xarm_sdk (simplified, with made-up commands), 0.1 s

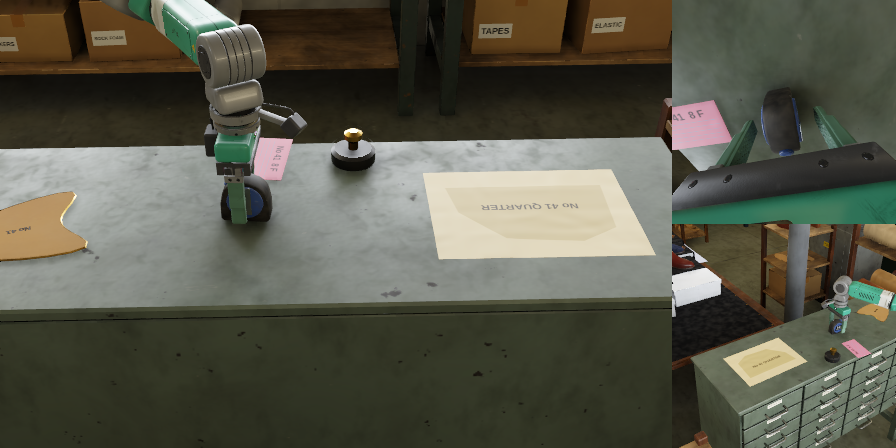R 379 -75 33, 0 0 -100, -6 -100 0, 80. Base. Camera 508 -1096 728, 0 81 -59, 100 -1 -1
arm.set_servo_cartesian([379.1, -74.6, 32.9, -179.7, 0.1, -3.7])
arm.set_gripper_position(618)
base.move(0.0, 0.0, 0.0)

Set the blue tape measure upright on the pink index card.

arm.set_servo_cartesian([379.0, -74.5, 32.7, -179.7, 0.1, -3.7])
arm.set_gripper_position(309)
